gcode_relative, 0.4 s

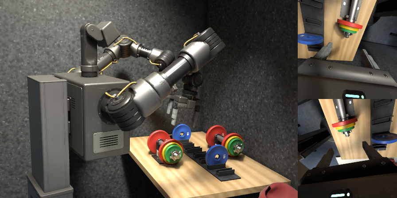R 468 -67 1069, -17 4 -98, 96 -22 -17, 90. L 532 207 1068, -17 4 -98, -96 22 18, 90. Base. Camera -422 -1141 1436, 54 82 -18, 84 -54 2

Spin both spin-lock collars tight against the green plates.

M2
